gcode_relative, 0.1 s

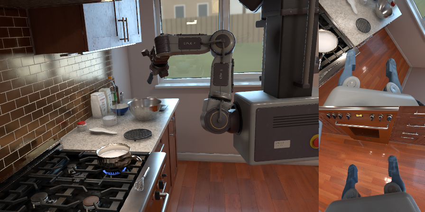R 327 -77 1194, -12 65 -75, 98 17 -1, 72. L 369 394 1353, 75 7 -66, 33 -90 29, 72. Base. Camera -829 454 1548, 96 -5 -27, -7 -100 -6

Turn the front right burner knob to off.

M100 (base) 8.0 -6.4 3.0
